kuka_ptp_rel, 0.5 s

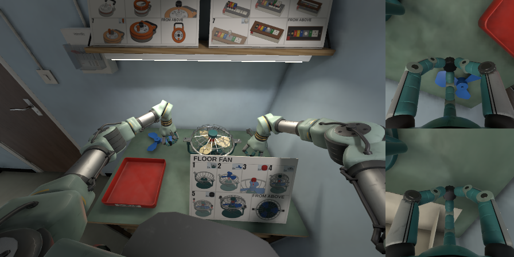R joints 91 19 -127 58 -86 70 -76, 621 -206 942, -1 0 -100, -3 -100 0, 19, tips 0 -17 145, 15 9 145, -16 8 145. L joints 67 31 -67 63 -147 109 156, 610 278 955, -1 0 -100, -96 28 0, 19, tips 0 18 145, 15 -9 144, -16 -8 145. Torso joints 497. Base. Head 13 41. Camera 111 20 1541, 74 17 -66, 22 -98 0

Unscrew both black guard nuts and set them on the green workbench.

R: PTP_REL {A1 -5.05, A2 -1.71, A3 0.68, A4 -5.31, A5 0.21, A6 -2.59, A7 6.15}
R: GRIP(3.8)
L: PTP_REL {A1 -3.91, A2 -2.96, A3 1.27, A4 -6.79, A5 0.14, A6 -6.78, A7 -0.63}
L: GRIP(4.1)
L: SET_thumb({thumb_x 0.0, thumb_y 0.8, thumb_z -0.1})
L: SET_index({index_x 0.5, index_y 0.5, index_z 0.1})
L: SET_middle({middle_x -1.4, middle_y -1.2, middle_z 0.8})
